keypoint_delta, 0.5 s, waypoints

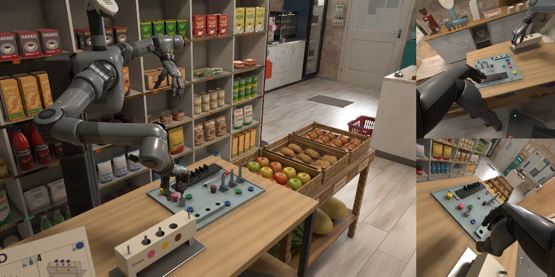R -114 605 944, 0 100 1, 55 -1 83, 38, tips 17 19 123, 26 74 125, 6 74 125, -13 40 67. L -193 396 1465, -34 92 -18, -80 -19 56, 96, tips 17 13 122, 29 -106 123, 6 -107 125, -18 -107 121. Base. Camera 1616, 0 40 92, 100 0 0

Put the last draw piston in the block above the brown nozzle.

R510561626510499488492499507t500500500i500500500m500500500r500500499 L499500501501500500501500500 B500500500
